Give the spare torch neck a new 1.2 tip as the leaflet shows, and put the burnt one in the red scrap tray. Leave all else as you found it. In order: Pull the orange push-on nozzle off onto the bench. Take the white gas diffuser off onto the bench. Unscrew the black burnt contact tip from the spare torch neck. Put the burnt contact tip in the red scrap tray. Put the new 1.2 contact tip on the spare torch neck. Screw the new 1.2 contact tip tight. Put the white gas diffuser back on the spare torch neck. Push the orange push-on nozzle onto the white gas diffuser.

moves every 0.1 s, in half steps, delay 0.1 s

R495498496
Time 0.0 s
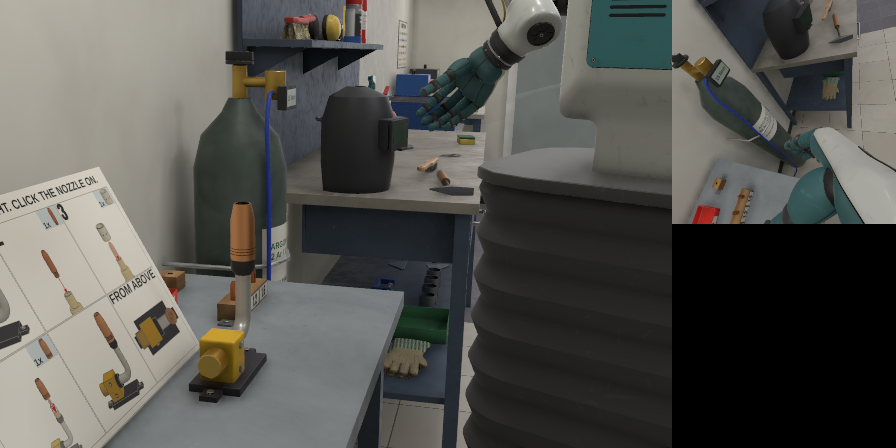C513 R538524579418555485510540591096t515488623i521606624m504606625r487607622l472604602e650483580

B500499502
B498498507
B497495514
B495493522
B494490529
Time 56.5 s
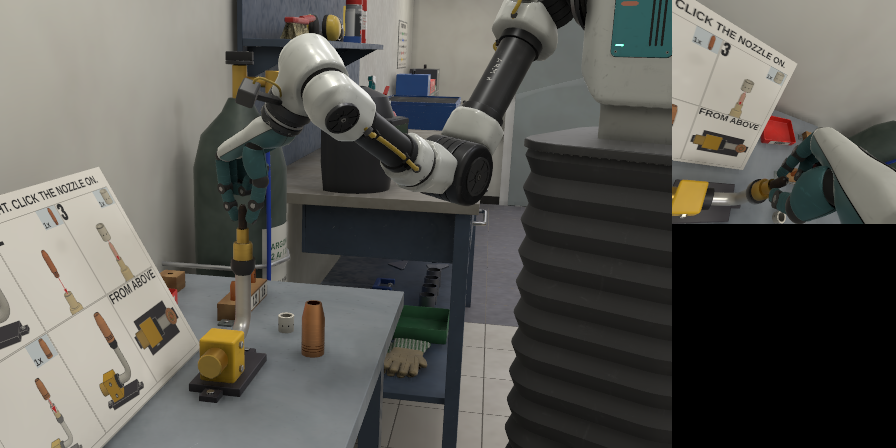C513 R468558506500600500418500558003t515533625i516559626m507544575r490540566l478539560e545546536

R503498500500482500500t500506499
R504496501500464500500t500503499i500495499
R503496502500442500500t500506498i501490497m500500498r500500498l501501498
R502496501500422500500t500509496i502485495m500500497r500500497
R502496501500408500500t500510497m500500497l501500497
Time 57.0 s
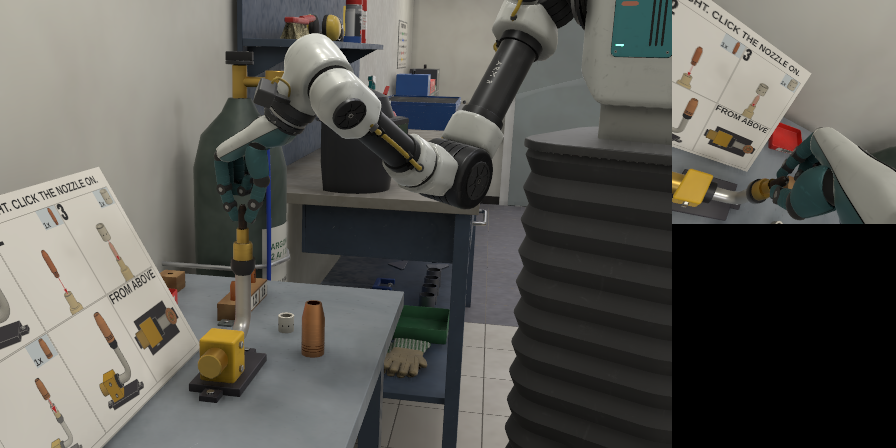C513 R468558506500600500404500530000t516535624i516558626m507544574r490540565l479539559e546549545

R503496500500400500500t500511497m500500497r500500497l501500497
R503496500499396502500i502488496m500500497r500500497
R503496500498394499500t500512496m500500497l500500498
R503496500498396499500m500500497r500500497l500500498
R503496500498396499500
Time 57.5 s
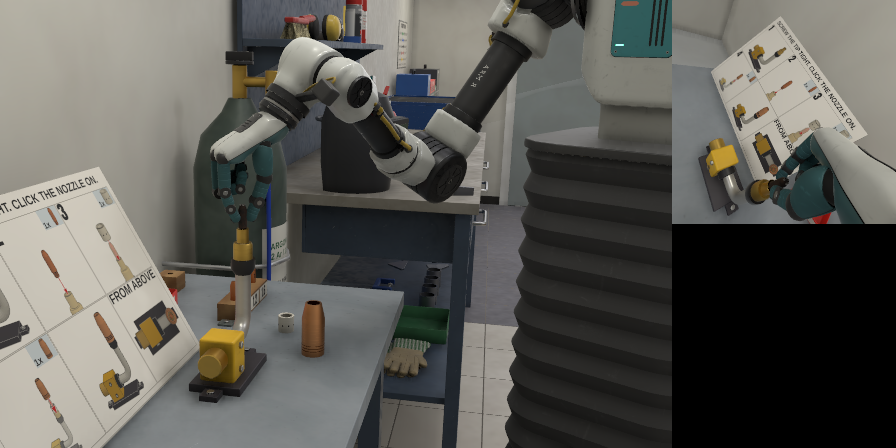C513 R468558506500600501417501444000t516535624i516557626m507544569r490540561l479539555e535545574

R503496500498396499500m500500497r500501497l500501498
R503496500498396499500
R503496500498396499500m500500497r500501498l500501498
R501496498498398499500
R501496498498402499500m500500497r500501498l500501498
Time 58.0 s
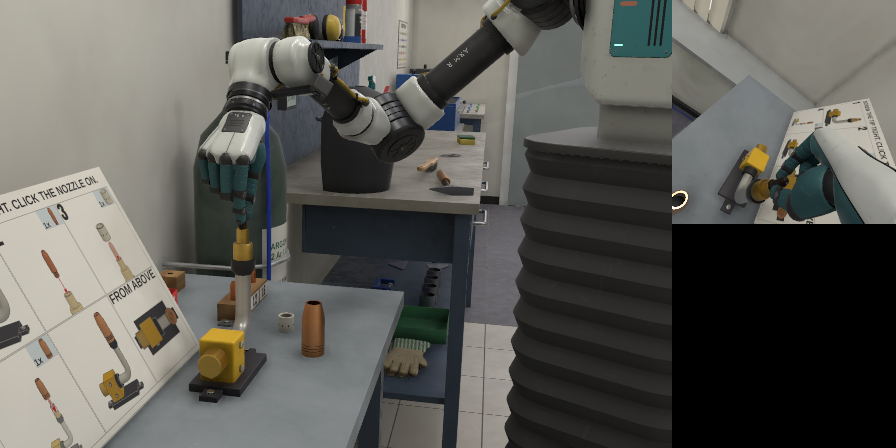C513 R468558506499600501495501400000t515536624i516557626m507544565r490541558l478541552e521532580

R501496498498412499500
R501496498498428499500
R501496498501446498500
R503496500501472498500
R503496500500490500500
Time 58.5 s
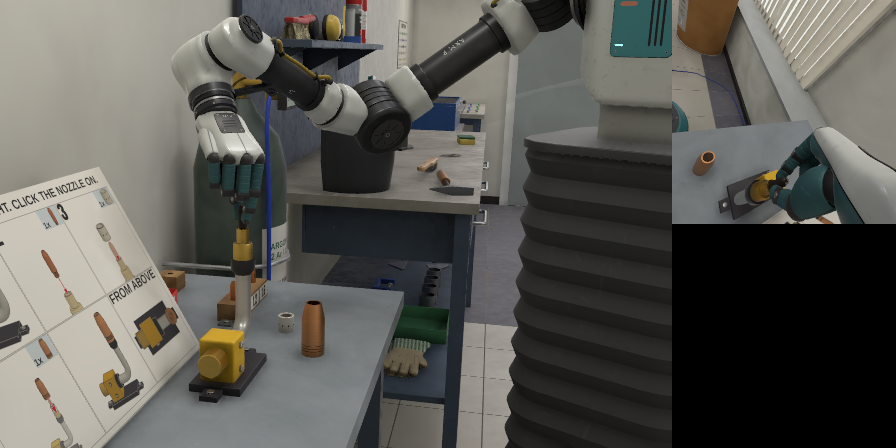C513 R468558506500600500556500417000t516535624i516557626m507544563r490542556l478541551e516528565

R503496500500498500500
hold
Rt499509498i501491497m500501500r500501500
Rt500503499i501497499m500501500
R503496500500506500500t500499500i500501500m500499500r500499500
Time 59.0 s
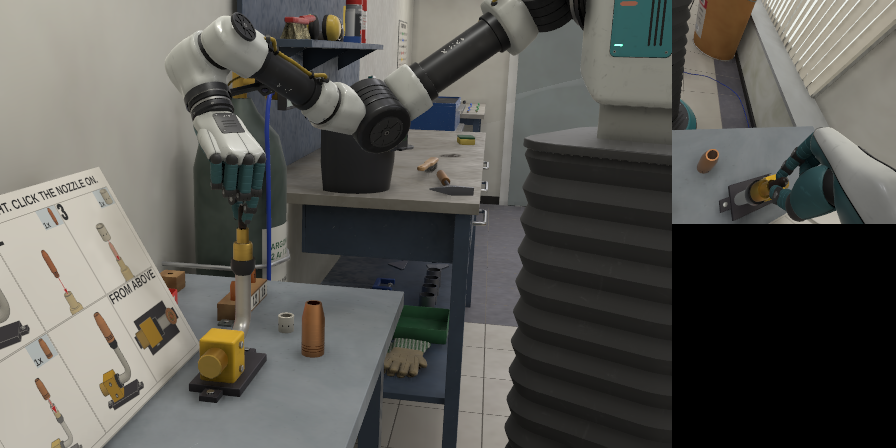C513 R468558506500600500557500418001t516535625i516557626m507545563r490542556l478541551e516528564

R502496501500534500500t500497500i500503500m500499500r500499500
R502496501502566501500t500496500i499505500
R503496502502588501500
R504496501500598500500t500499500i499504500m500500501
R504498501497600500500m500500504r500498503l500499501
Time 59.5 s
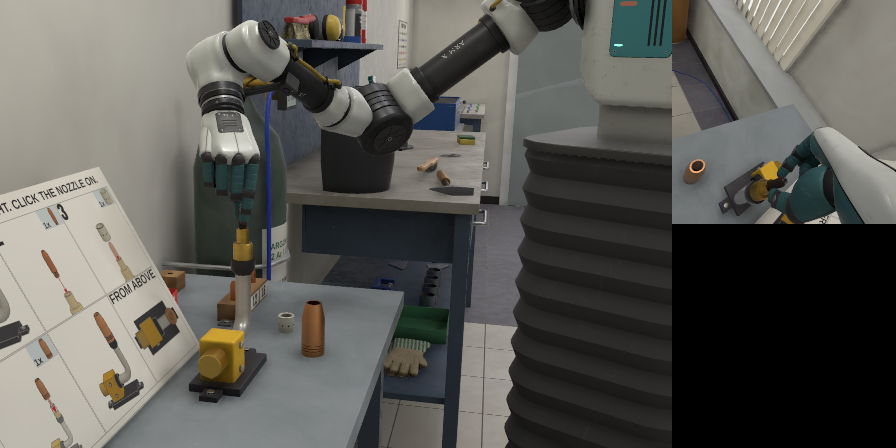C513 R468557506500600501512501401008t516530625i515562626m507544563r490542556l478541551e521532580

R504498498499602502500t499501500i500501500r500499506l501498505
R504498498500602500500m499500508r500499505l500499504
R502496497500606500500l501499506
R501498498500608500500r500500502
R501498498502608501500m500500502r500500502l501499504
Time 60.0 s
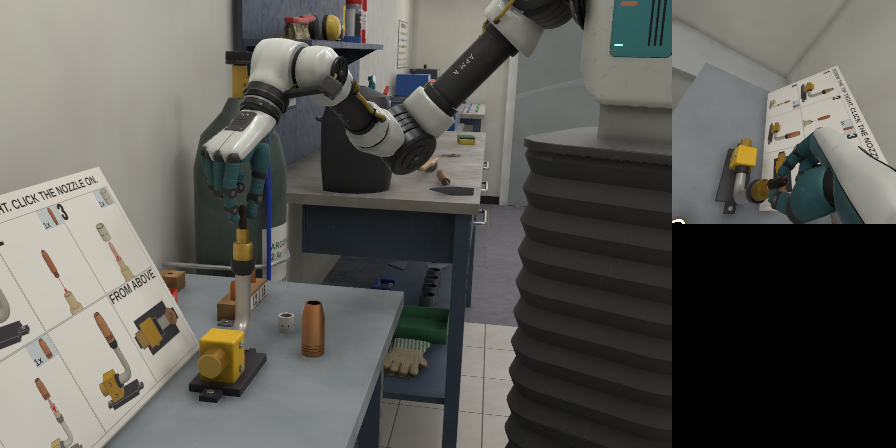C513 R468557506500600499429500430008t515531625i515563626m506544571r490540562l479539556e534545575

R503498500503608500500m500500502r500500502l500500502
R504498498503612500500m500500502r500500502
R504500498503618500500m500500502r500500502
R504500498504614498500
R506498499504600498500
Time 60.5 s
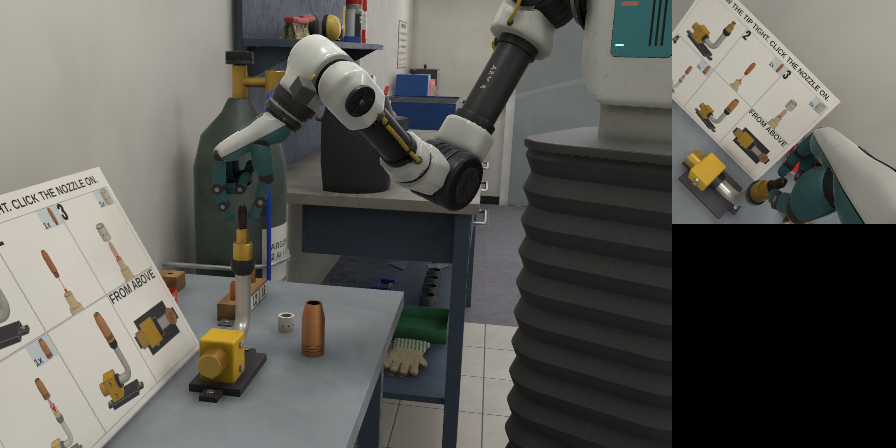C513 R468557506500600499402500522007t515531625i515563626m506543574r490540565l479539559e546549543

R506496499503568500500
hold
R504498501501508498500
hold
hold
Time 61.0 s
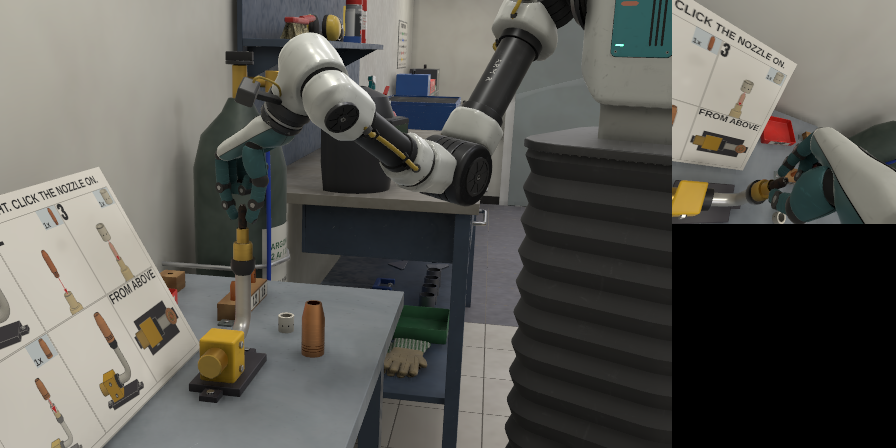C513 R468558506500600500419500558007t515531625i515563626m506543574r490540565l479539559e545546536

Rt500502500i500498500
Rt500506500i501494500
hold
R503496500500498500500t500506500i501494500
R503496500500496500500t500502499i500497499
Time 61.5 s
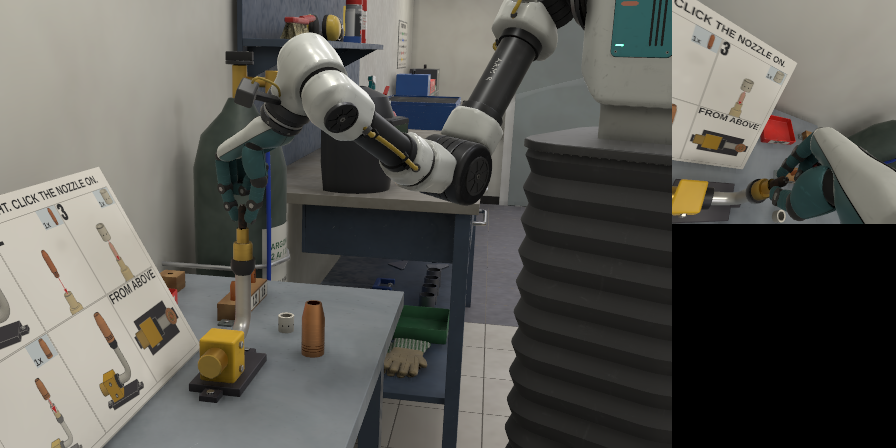C513 R468558506500600500418500558001t515535625i516559626m506543574r490540565l479539559e545546536

R503496500500482500500t501506497i501492497m500500499r500500499l500500499
R503496500500464500500t501511496i501489496m500500497r500500497l500500497
R502496501499440502500t501512496i502487495l501500497
R502494501499422502500i502488496m500500497r500500497
R502494501499408502500m500500497r500500497l501501498
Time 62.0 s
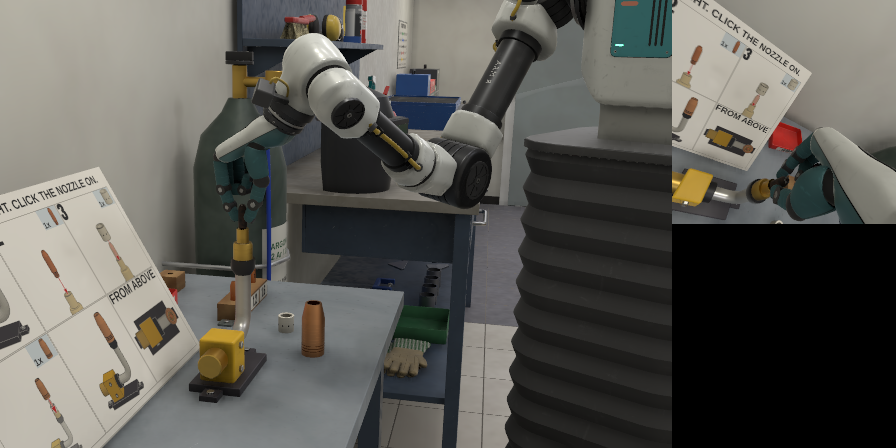C513 R468558506500600500404500529000t515536624i516557625m506544572r491540563l479539557e546549545

R503494500500402500500i502489496m500500497l500500498
R503494500500396500500m500500497r500500497l500500498
R503496500499394502500m500500497r500500497l500500498
R503494500497396500500
R503494500498398499500m500500497r499501498l500501498
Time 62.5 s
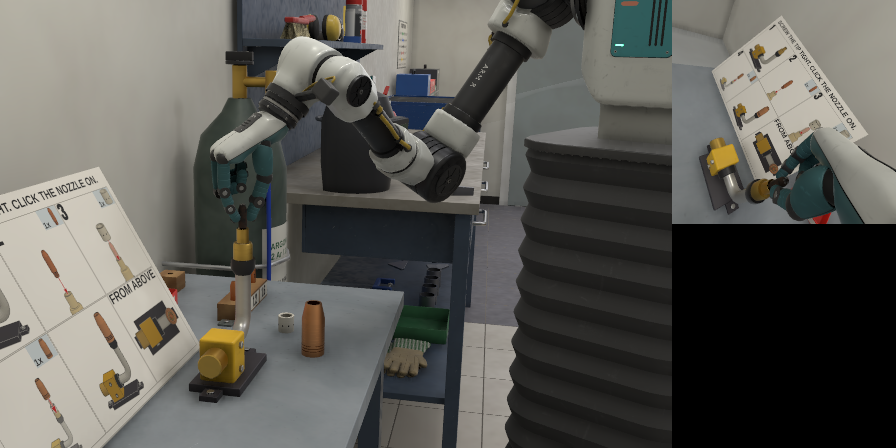C513 R468558506499600501417500443000t516536624i516557625m506544567r491540559l479540553e535546574

R503496500498398499500
R501494498498396499500m500500497
R501494498498396499500m500501498r500501499l500501499
R501494498498396499500
R501494498498402499500
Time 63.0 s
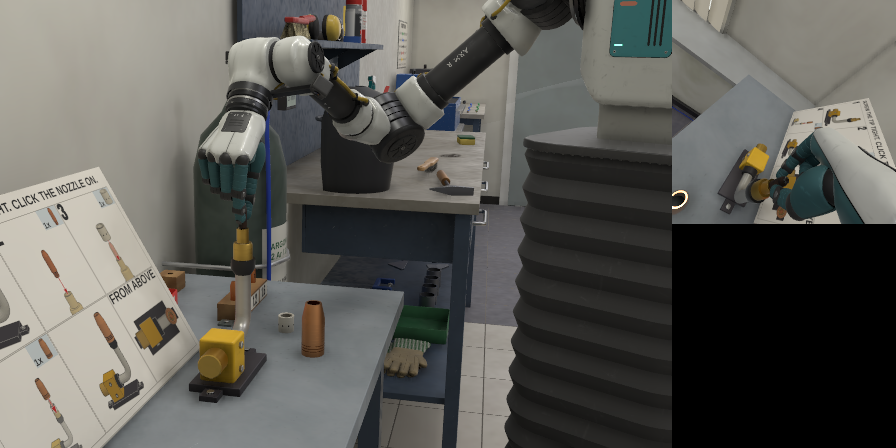C513 R468558506499600501495501400000t516536624i516558625m507545564r490541557l478541552e521532580

R501494498498410499500m500500499r500502499
R501494498500428497500
R504494498501448498500
R504494498500472500500
R503494500500490500500
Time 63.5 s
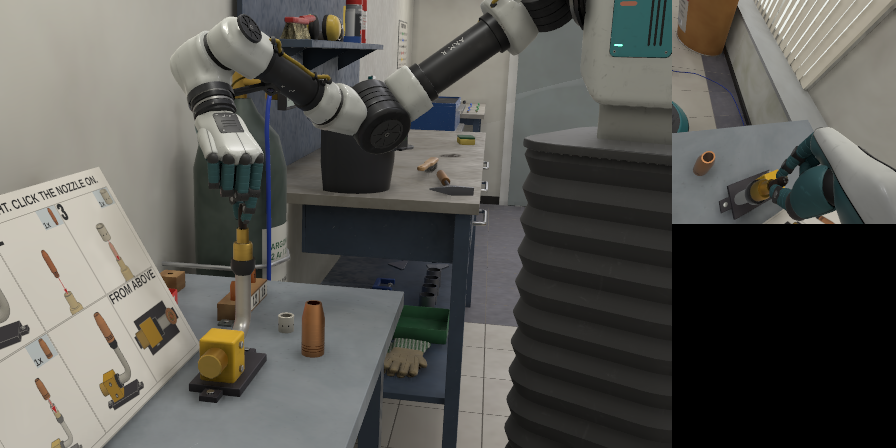C513 R468558506500600500556500417000t516536624i516557625m507545563r490543556l478541551e517528565

hold
hold
hold
Rt498512496
Rt499506498i501494498
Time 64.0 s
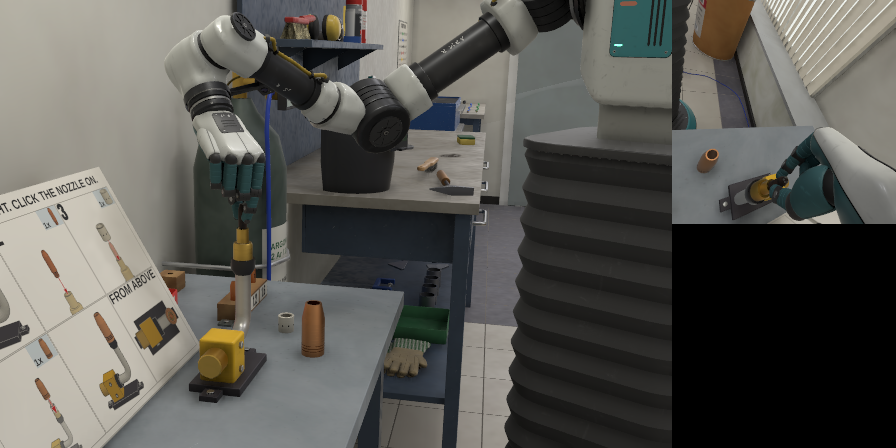C513 R468558506500600500557500418000t516536624i516557625m507545563r490543556l478541551e516528565

Rt501500500i500499500
R503494500500518500500t500498500i500502500
R503496500500550500500t500496500i499504500
R503498502502578501500
R505498504500594500500
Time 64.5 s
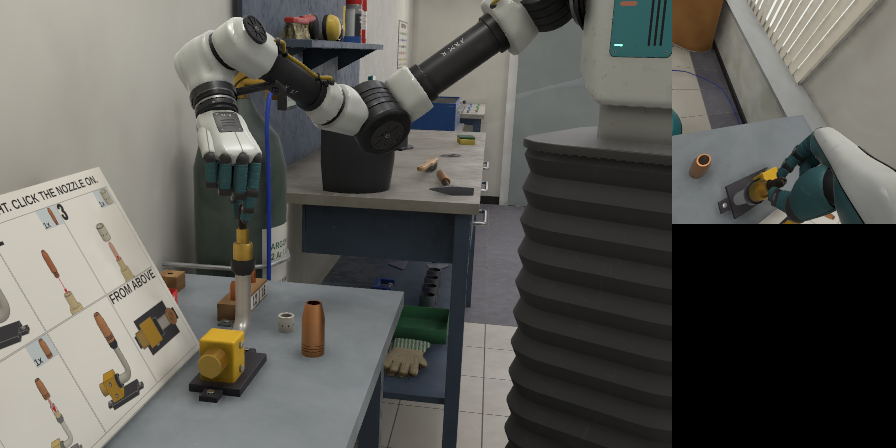C513 R468557506500600501530501404006t517532625i516561625m507545563r490543556l478541551e519530574

R504496501500600500500m500499503r500498502l500499501
R504496501500602500500t499500500i500501500m500500504r500499504l501497503
R504498498499604502500m500497506r500497505l501498505
R502498497499604502500m500499507r500499506
R502498497500606500500t499500500m500500505l500500502
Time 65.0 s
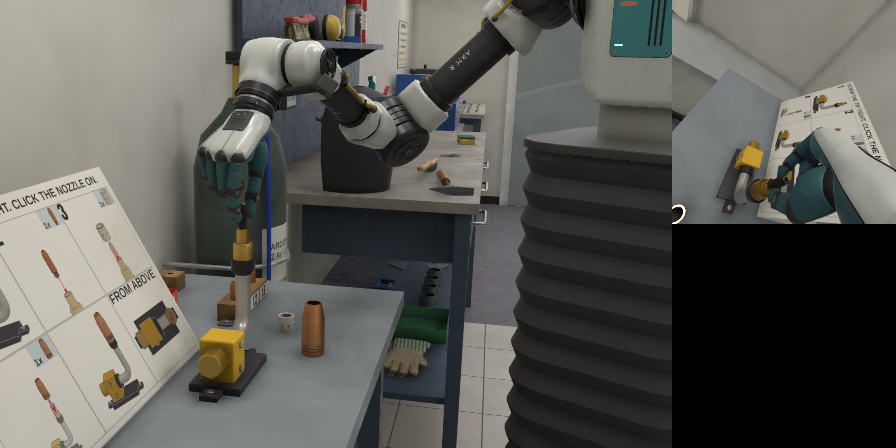C513 R468557506500600499443500418006t516531624i515563626m507542569r490540561l479539556e529540582

R501498498501608498500m500501504r500500504l500500502
R503500500503608500500
R503500500503608500500m499500502r500500502l500500502
R506500499503616500500m499500502l500500502
R504498498504616498500
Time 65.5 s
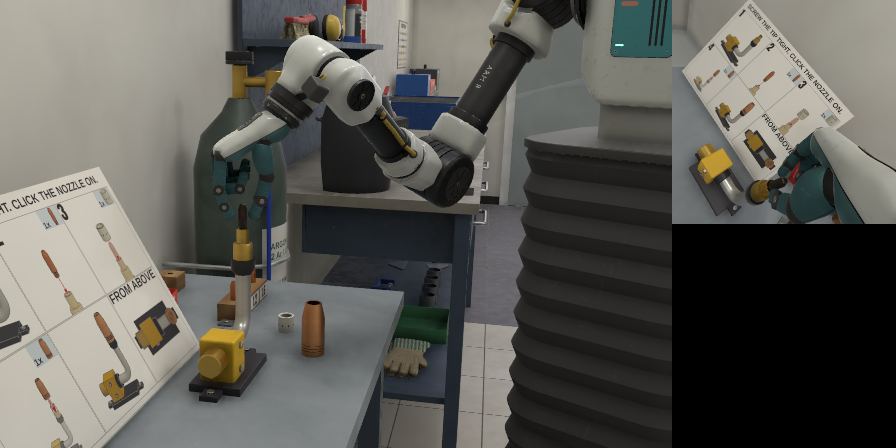C513 R468557506500600498400500500007t515531624i515563626m506543573r490540565l478539558e544550552

R504498498504608498500
R504498498504586501500
R506498499504550501500
hold
hold
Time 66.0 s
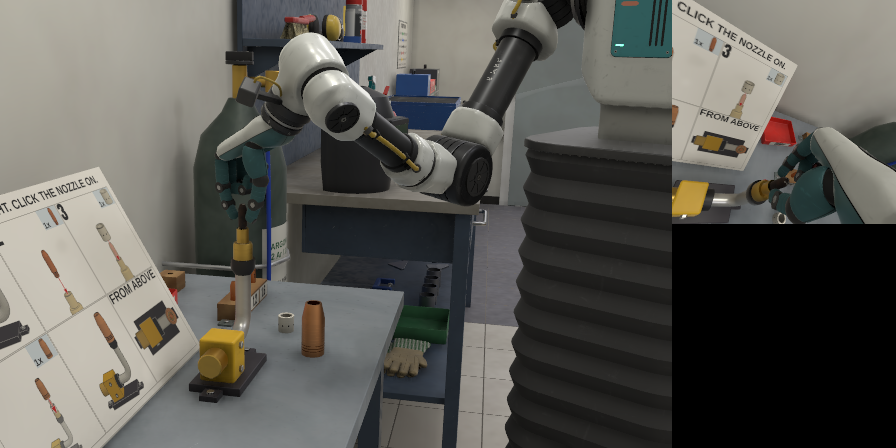C513 R468557506499600500419500558007t515531624i516563626m506543574r490540566l478539559e545546536

hold
hold
Rt500505500i500495500
hold
Rt500505500i501494500
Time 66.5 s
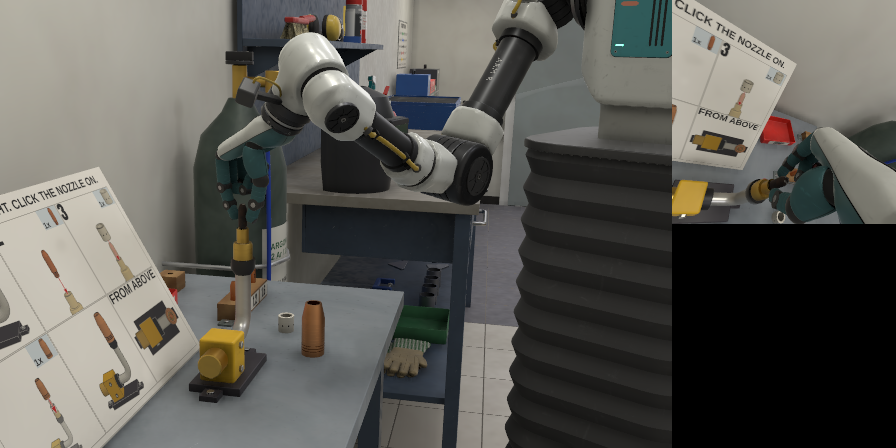C513 R468557506500600500418500558002t515534625i516560626m506543574r490540566l478539559e545546536

R502496501498496499500t500505500i500499500
R502496501498482499500t500503499i501496499
R503496500500464500500t501507497i501492497m500500498r500500499l501500499
R504498501500442500500t501511496i502488496m501500497r500500497l501500497
R502496501500422500500t501512496i502488496
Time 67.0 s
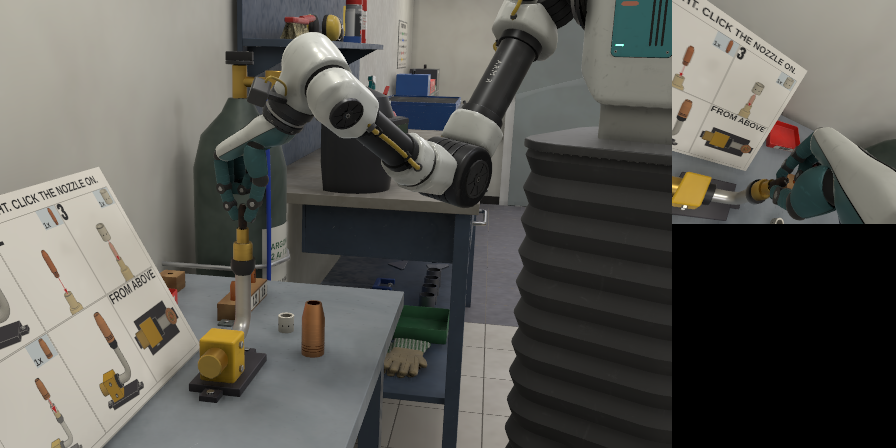C513 R468557506501600500407501536000t516536624i516558626m506543573r490540565l479539558e546548541

R502496501499408502500m500500497r500500497
R503496500499400502500m500500497r500500497l501501498
R503496500499398502500m500500497l501501498
R503496500500394500500m500500497r500500497l500500498
R503496500498394499500m500500497r500500497l500500498
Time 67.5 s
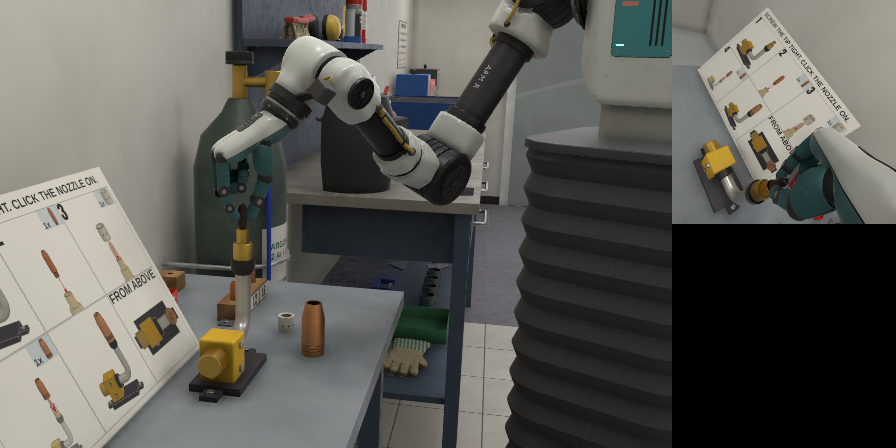C513 R468557506500600501412500452000t516536624i516557625m507543568r491540560l479540554e538548568

R503496500498396499500
R503496500498398499500m500500497r500501498l500501498
R501496498498398499500
R501496498498396499500
R501496498498398499500m500501498r499501499l500501499
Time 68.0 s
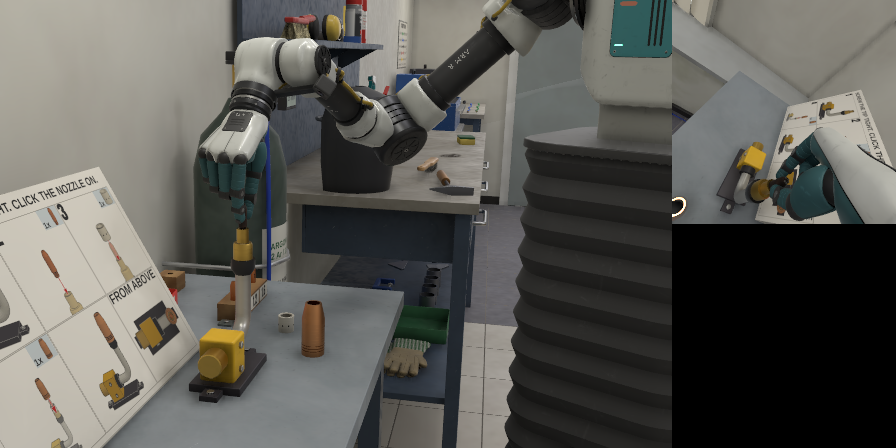C513 R468557506499600501485501401000t516536624i516557626m507544565r491541558l479540552e523534583

R501496498500402497500
R501496498500412497500
R501494498498426499500m500501499r500501499
R503494500498446499500
R503496500500472500500
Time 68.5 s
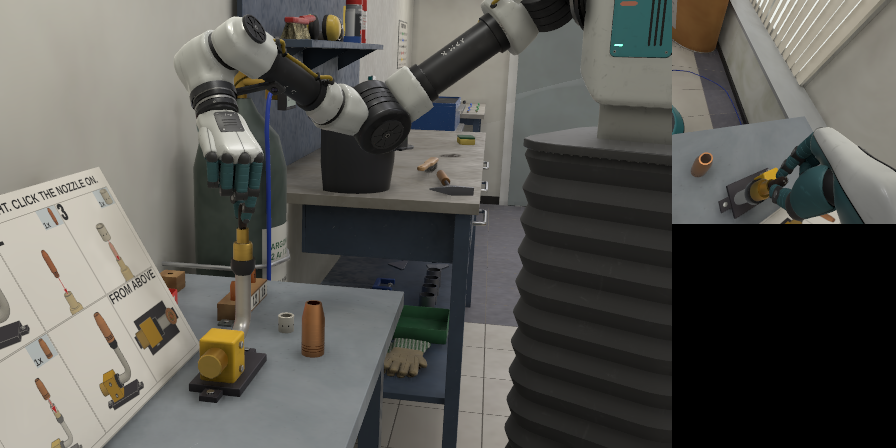C513 R468557506500600499553499415001t517536624i516557626m507545563r490542556l478541551e517528567

hold
hold
Rt499509497i501492497
R503496500501506498500t499503499i500497499
R503496500501532498500t500499500i500501500
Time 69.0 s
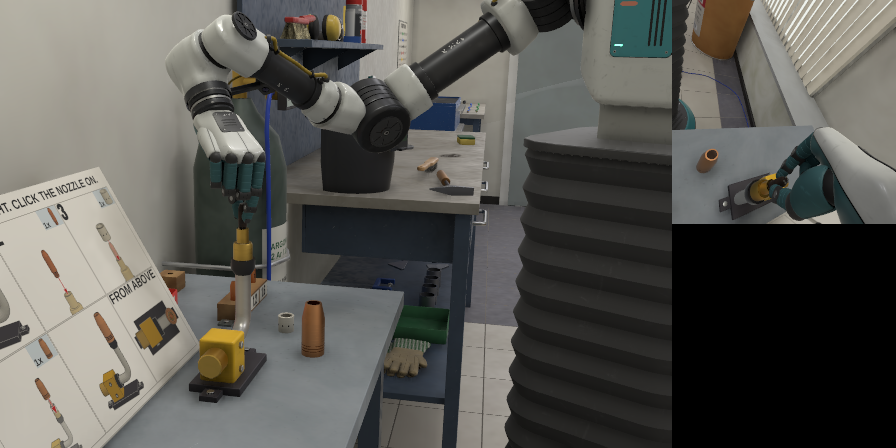C513 R468557506500600500556500417001t517535624i516558625m507545563r490542556l478541551e516528565

R503496500500564500500t500497500i500503500
R502496501502588501500t500496500i500505500
R504496501500598500500
R504496501499604502500m500500502r500499502l500499502
R506498499499606502500t499500500i499501500m500498506r500497503l501497503
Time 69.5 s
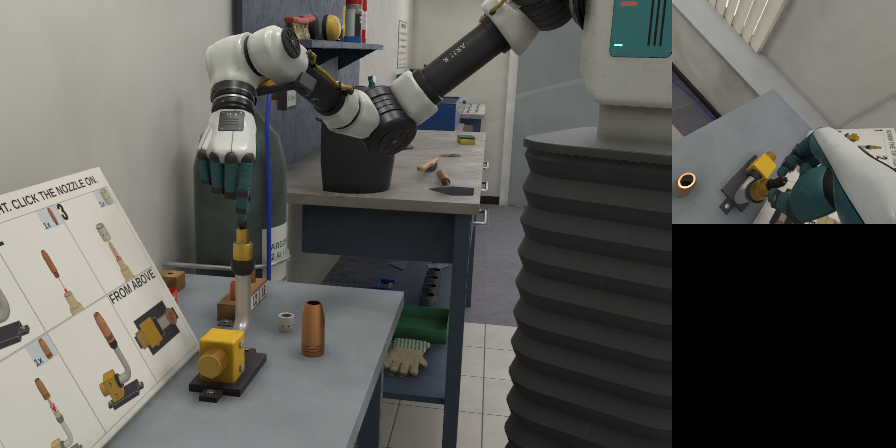C513 R468557506500600501485501401008t516531625i516563626m507545563r490542557l478541551e523533583

R504498498500606500500t499500500m500499505r500499506l500498505
R502498497500608500500m500499507r500499504l500499503
R501498498500608500500m500501504r500500503l500500502
R501498498502608501500m499501504r500500502l501500502
R503498500503610500500m500500502r500500502l501499502
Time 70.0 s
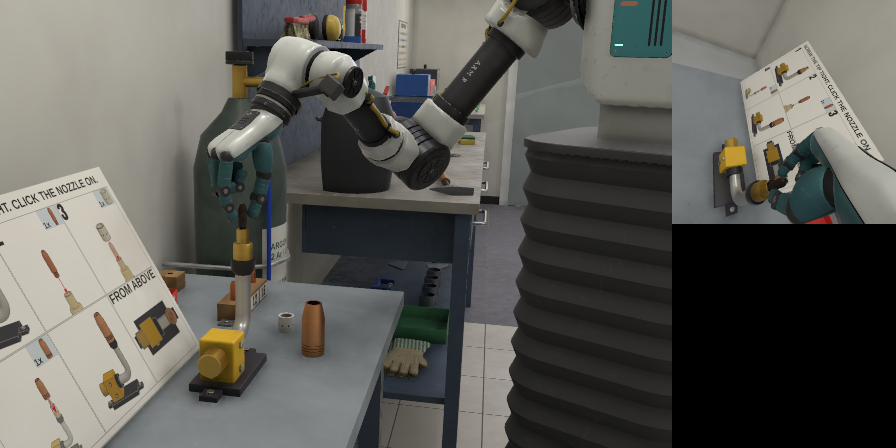C513 R468557506500600499416499446008t515531625i515563626m507544571r490540562l478539556e535545575

R504500498504614498500m500500502r500500502l500500502
R506500499504618498500r500500502l500500502
R506498499503610500500m500500502r500500502
R504498498503596500500
R504498498503564500500m500499501
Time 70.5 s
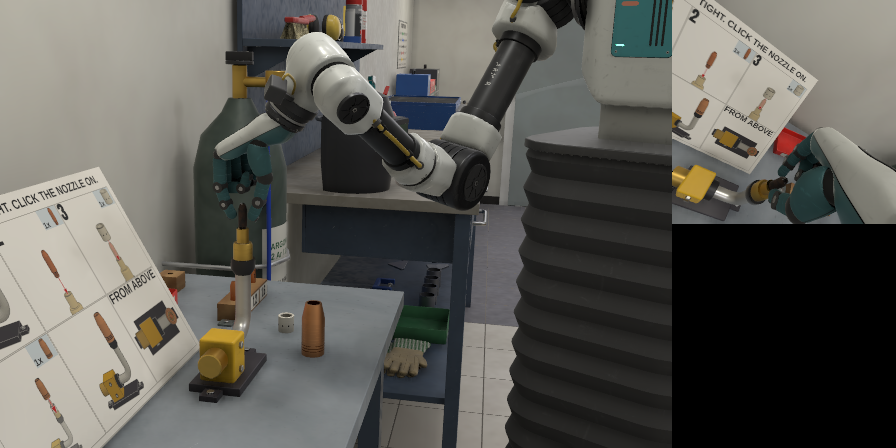C513 R468557506500600499412500547008t515531625i515563626m507544574r490540566l479539559e545547539

hold
R504496501503506500500
R504496501
Rt499503500i500497500
Rt499505500i500495500
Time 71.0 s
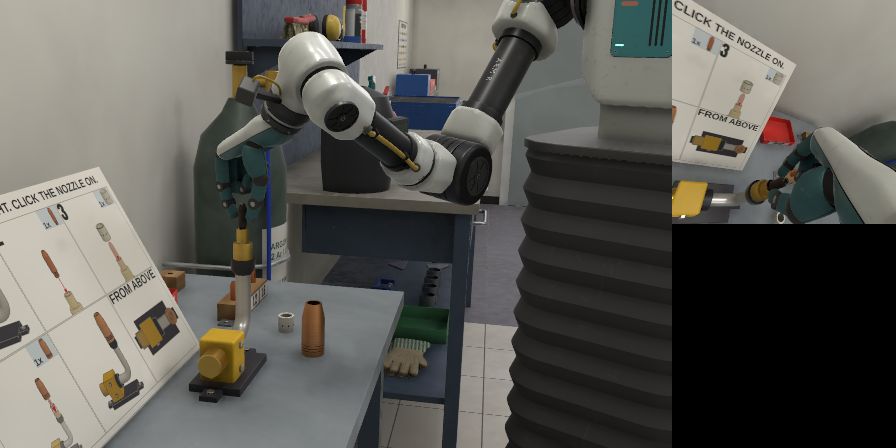C513 R468557506500600500418500558007t515531625i515562626m507543574r490540566l479539559e545546536

Rt500505500i501495500
Rt500505500i501494500
Rt500501499i500498499
R503496500500488500500t501505498i501494498m500500499
R503498500500470500500t501510496i501490496m500500497r500500497l501501498
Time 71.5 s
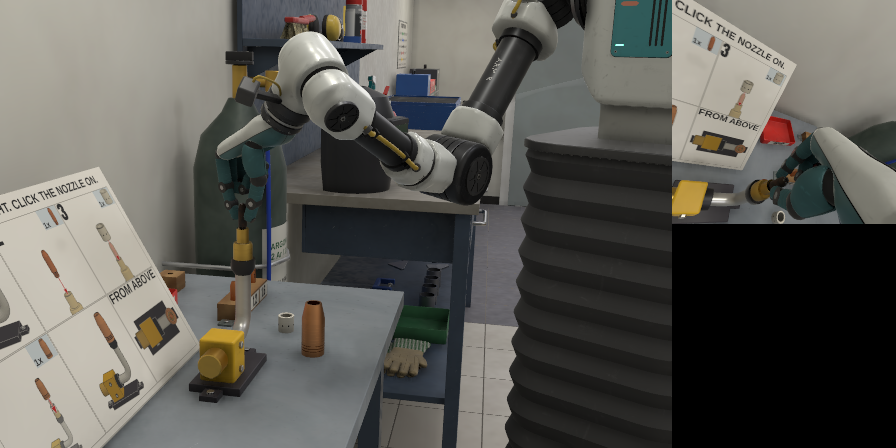C513 R468557506500600500417500555001t515535624i516559626m507543574r490540566l479539559e545546536

R503496500500446500500t501512496i502488496
R504496501500426500500m500500497r500500497l501500497
R502496501498412499500m500500497r500500497l500500497
R502496501498402499500m500500497r500500497
R502496501499398502500m500500497r500500497l500500498
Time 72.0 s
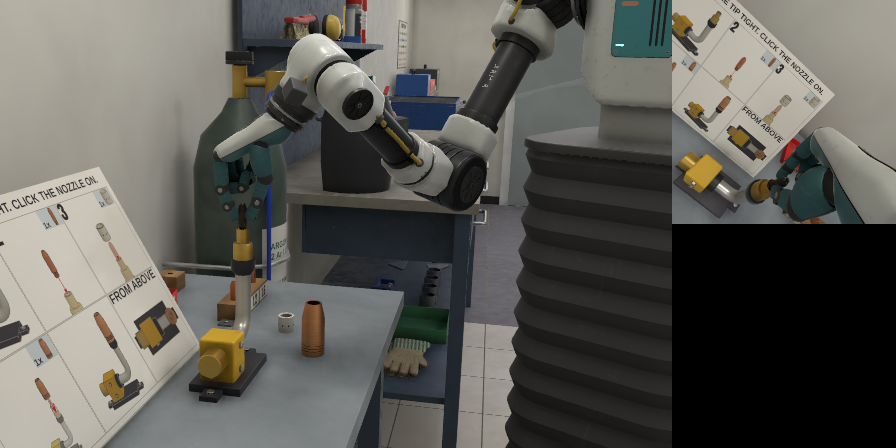C513 R468557506501600500400501493000t515536624i516557625m507544569r490540561l479539555e544550553

R503494500499396502500t501511497m500500497r500500497l500501498
R503494500498396499500
R503496500498396499500m500500497r500501498l500501498
R503496500498396499500
R503496500498396499500m500500497r500501498l500501498
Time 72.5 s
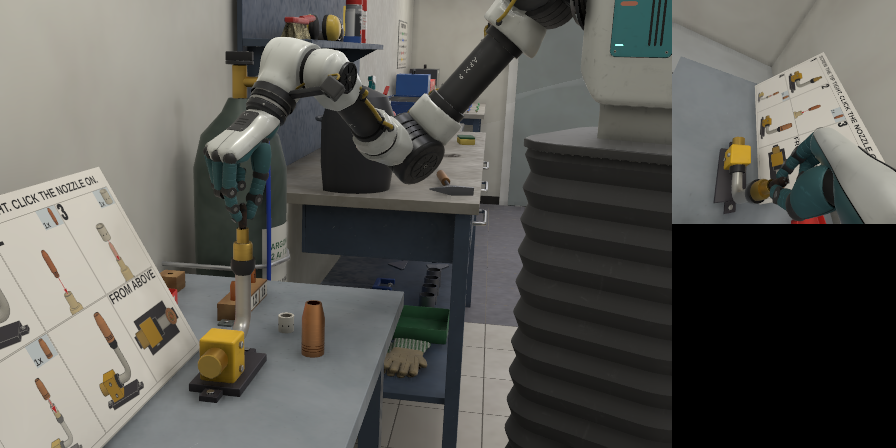C513 R468557506500600501446501416000t516536624i516557625m507544565r490541558l479540552e529540581

R501496498498396499500
R501496498498398499500
R501496498498402499500m500501499r499502499
R501496498498406499500
R501494498498422499500
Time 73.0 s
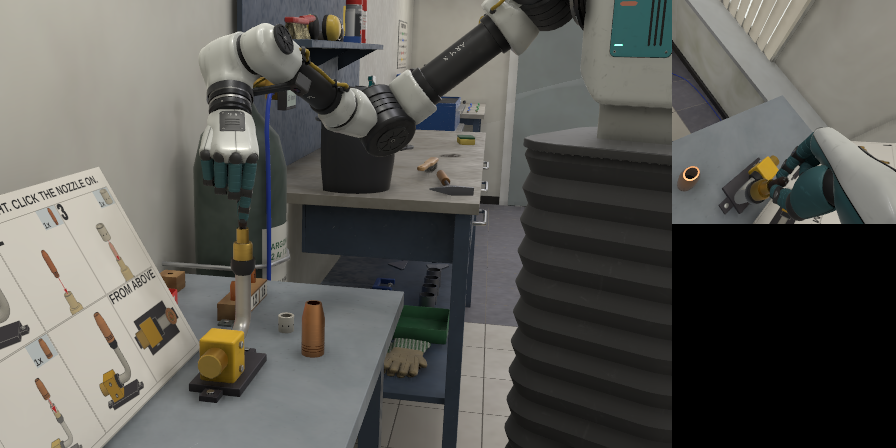C513 R468557506499600500531500405000t516536624i516557625m507545563r490542556l478541551e519530574

R503496500501442498500
R503496500501464498500
hold
Rt499511496
hold
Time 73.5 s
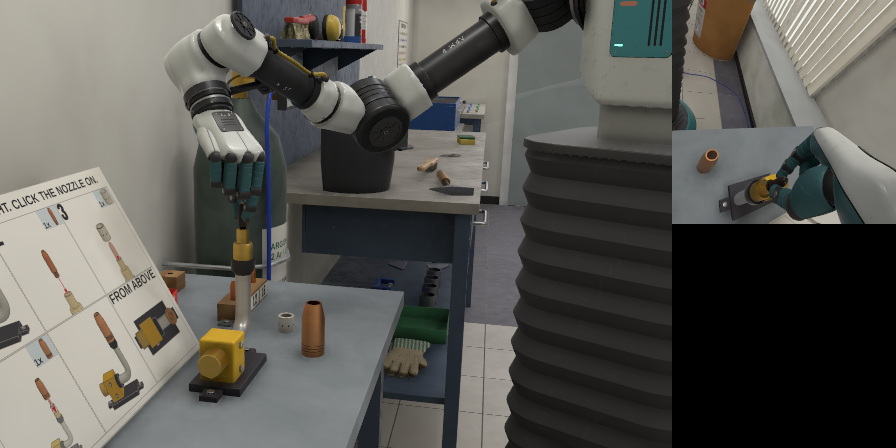C513 R468557506500600500557500418000t516536624i516557625m507545563r490543556l478541551e516528565

hold
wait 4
Rt499507498i501493498
R503494500500506500500t499502500i500498500
R502494501500534500500t500498500i500502500
R502496501502564501500t500497500i500504500
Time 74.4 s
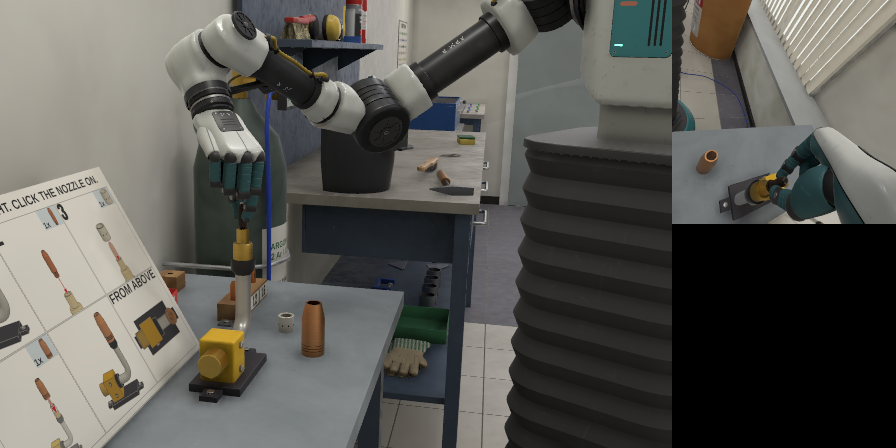C513 R468557506501600500549500413002t516534625i516558626m507545563r490543556l478541551e517529568

R503498502502588501500t500497499
R504496501499598502500
R504496501499600502500t500499500m500499503r500499502l500499501
R506496499499602502500i499501500m500497504r500499504l500499503
R504498498500604500500t499499501m500499507r500497505l501497504
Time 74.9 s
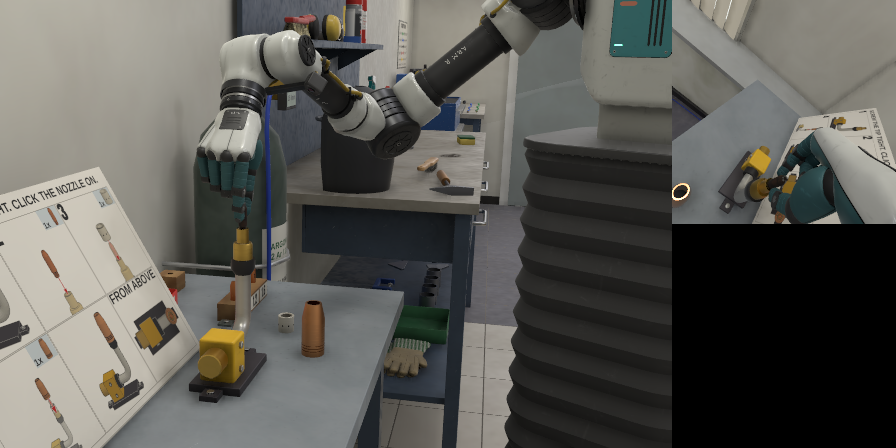C513 R468557507500600501467500405006t516531624i516562626m507543565r490542558l478541552e525535584

R502498497500604500500m499500504r500499506l501499505
R501500498500606500500m499500503
R503500500500608500500m500500502r500500504l500500502
R503498500503608500500m500500502l500500502
R504498498503612500500m500500502r500500502
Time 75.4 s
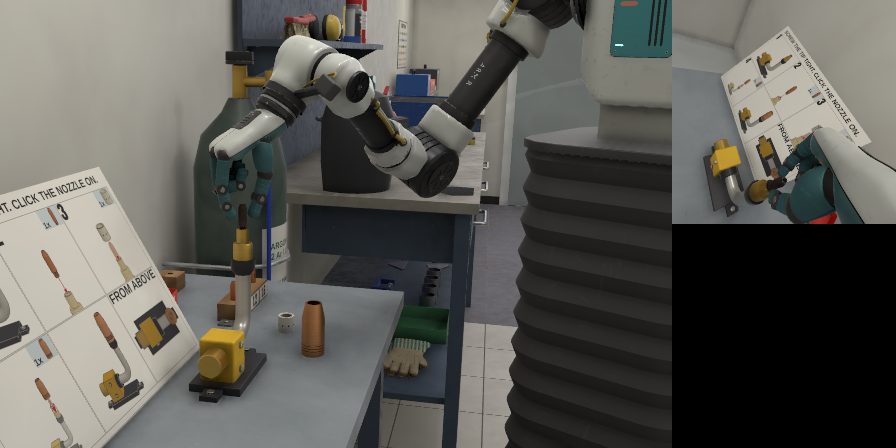C513 R468557507500600498405500470007t515530625i515563626m507543571r490540565l478539557e540549563

R504500498504620498500m500500502l501500502
R506500499504614498500m500500502r500500501
R504498498503598500500
R504498498503566500500m500501502
R506496499503532500500
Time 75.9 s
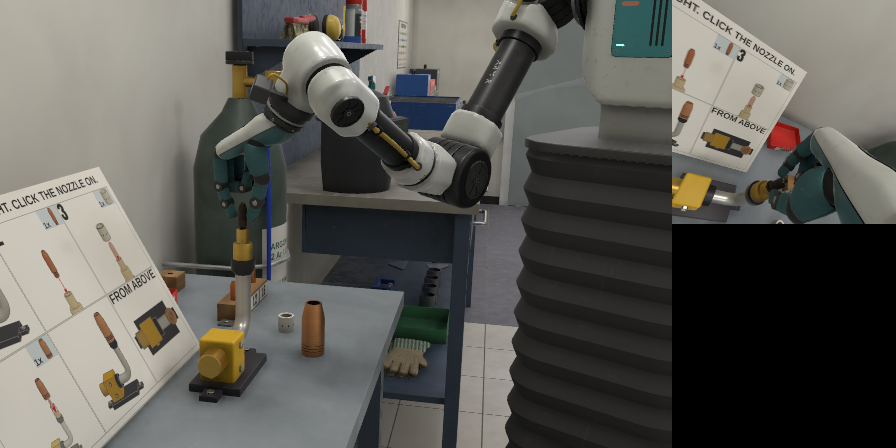C513 R468557506500600499416500555007t515530625i515563626m507543573r490540566l479539559e545546537

hold
hold
hold
hold
Rt500507500i501494500
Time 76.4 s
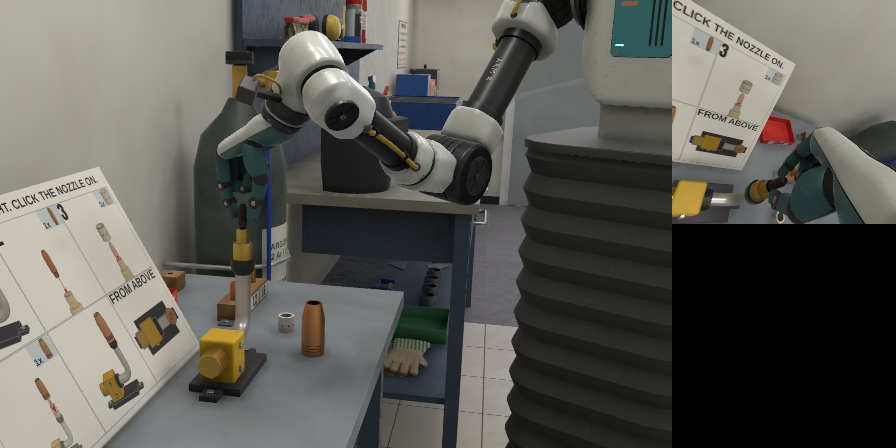C513 R468557506500600500418500558008t515530625i515563626m507544574r490540566l479539559e545546536

hold
Rt500507500i501493500
R502496501500496500500t500503499i500497499
R502498501500482500500t501507497i501493497m500500499r500500499l500500499
R503498500500464500500t501511496i502489496m500500497r500500497l500500498
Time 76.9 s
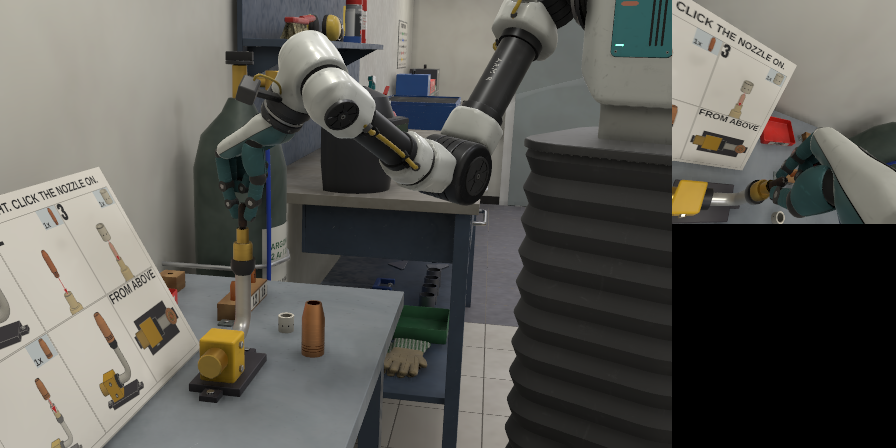C513 R468557506500600500416500554001t515535625i516558626m507544574r490540566l479539559e545546537

R503496500500442500500t501513496i502488496l501500497
R502496501500422500500m500500497r500500497
R502496501500406500500t501512496m500500497r500500497l501501497
R502496501500400500500m500500497r500500497
R503496500497398500500m500500497r500500497l500500498
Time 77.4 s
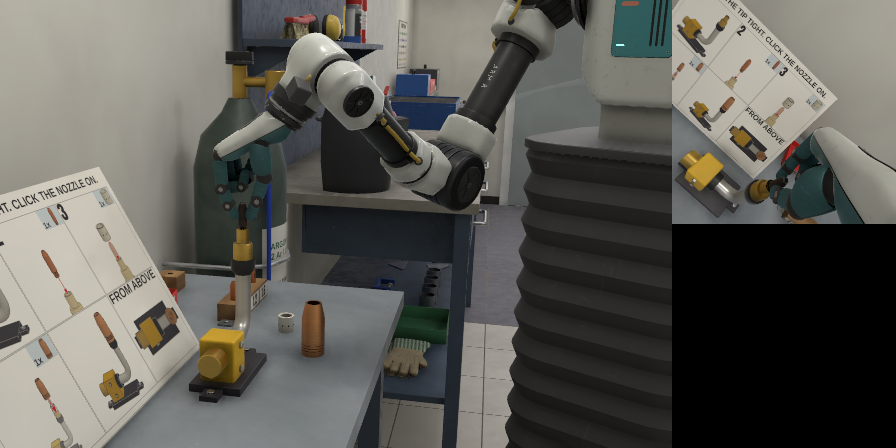C513 R468557506500600501401500487000t516535625i516557626m507544569r490540561l479540555e543550555

R503496500497396500500m500500497r500500497l500500498
R503496500498396499500
R503496500500396500500m500500497r500501497l500501498
R503496500498396499500
R503496500498396499500t500512496m500500497
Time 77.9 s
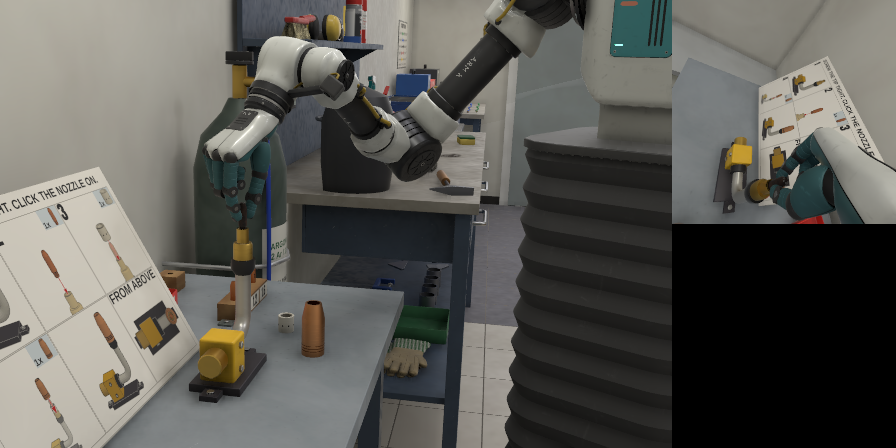C513 R468557506499600501451501413000t516536624i516557626m507544565r490541557l479540552e528539582

R503496500498398499500m500501498r500501499l500501499
R503496500498396499500
R501496498500402497500
R501496498500410497500m500500499r499501499
R503494500498428499500
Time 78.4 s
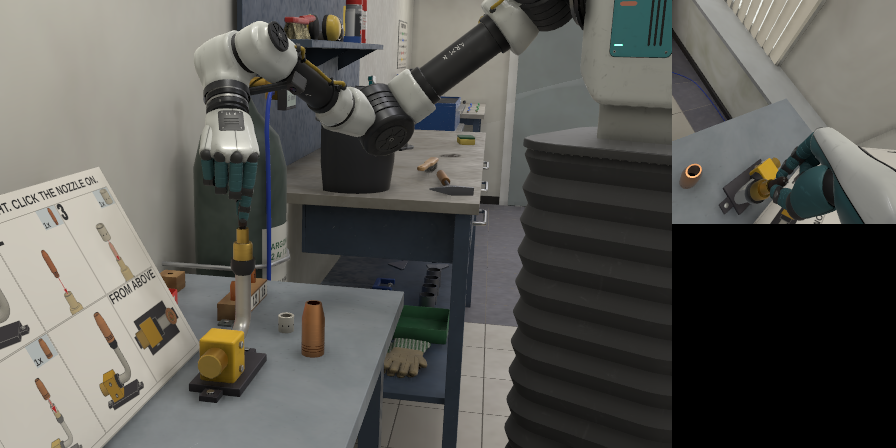C513 R468557506500600500535500406000t516536624i516557626m507545563r490542556l478541551e518530572

R503494500500448500500
R503496500500472500500
hold
hold
hold
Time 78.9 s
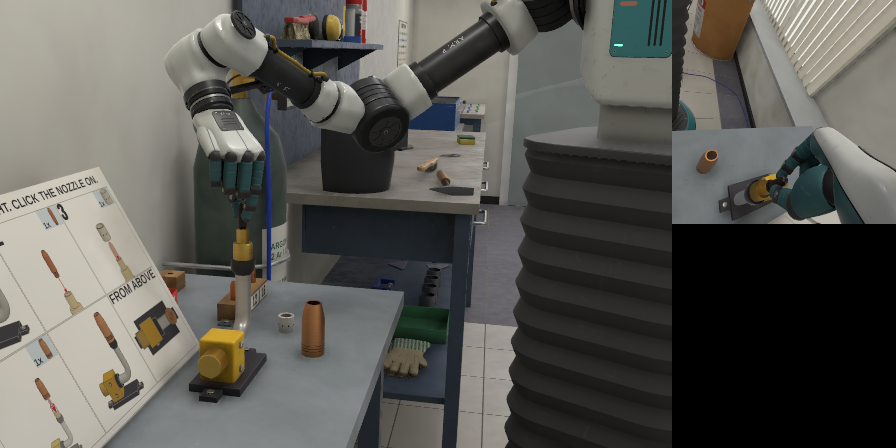C513 R468557506500600500557499418000t516536624i516557626m507545563r490542556l478541551e516528565

Rt500506498i501494498
R503496500502506501500t500499500i500499500
R502496501502534501500t500498500i500502500
R503496502500564500500t500496500i500505500
R503496502500586500500t500496500
R503496502500598500500t500497500i499503500
